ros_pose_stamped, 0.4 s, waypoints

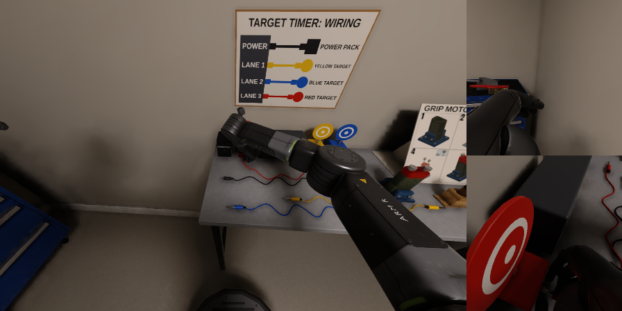R 646 -48 29, 40 28 -87, -3 -95 -32, 12, tips 17 29 107, 17 68 107, 6 43 69, -10 41 60, -22 40 54. L 362 482 376, 78 16 -60, -9 -93 -36, 96, tips 15 12 123, 21 -106 124, 4 -106 125, -13 -107 122, -28 -104 102. Base. Head 0 38. Camera 114 3 503, 74 0 -67, 0 -100 0
right_pose: {position: {x: 0.6457, y: -0.0478, z: 0.0292}, orientation: {x: -0.966, y: 0.048, z: -0.202, w: 0.156}}
right_gripper: {position: 0.0118}
right_thumb: {thumb_x: 0.0169, thumb_y: 0.0291, thumb_z: 0.1066}
right_index: {index_x: 0.0171, index_y: 0.0683, index_z: 0.1074}
right_middle: {middle_x: 0.0062, middle_y: 0.0434, middle_z: 0.0692}
right_ring: {ring_x: -0.0097, ring_y: 0.0413, ring_z: 0.0597}
right_little: {little_x: -0.0218, little_y: 0.0402, little_z: 0.0542}
left_pose: {position: {x: 0.3620, y: 0.4820, z: 0.3762}, orientation: {x: -0.887, y: 0.120, z: -0.421, w: 0.148}}
left_gripper: {position: 0.0960}
left_thumb: {thumb_x: 0.0150, thumb_y: 0.0120, thumb_z: 0.1231}
left_index: {index_x: 0.0211, index_y: -0.1056, index_z: 0.1242}
left_middle: {middle_x: 0.0040, middle_y: -0.1062, middle_z: 0.1253}
left_ring: {ring_x: -0.0126, ring_y: -0.1069, ring_z: 0.1215}
left_little: {little_x: -0.0282, little_y: -0.1044, little_z: 0.1022}
base: {forward: 0.0000, left: 0.0000, turn_left: 0.000}
head: {pan: 0.000, tilt: 0.664}

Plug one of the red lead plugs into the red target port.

right_pose: {position: {x: 0.6255, y: -0.0469, z: 0.0295}, orientation: {x: -0.965, y: 0.060, z: -0.204, w: 0.153}}
right_gripper: {position: 0.0114}
right_thumb: {thumb_x: 0.0169, thumb_y: 0.0285, thumb_z: 0.1066}
right_index: {index_x: 0.0178, index_y: 0.0663, index_z: 0.1078}
right_middle: {middle_x: 0.0062, middle_y: 0.0436, middle_z: 0.0751}
right_ring: {ring_x: -0.0097, ring_y: 0.0407, ring_z: 0.0647}
right_little: {little_x: -0.0216, little_y: 0.0396, little_z: 0.0587}
left_pose: {position: {x: 0.3620, y: 0.4818, z: 0.3762}, orientation: {x: -0.887, y: 0.120, z: -0.421, w: 0.148}}
base: {forward: -0.0005, left: 0.0000, turn_left: 0.000}
head: {pan: 0.001, tilt: 0.663}
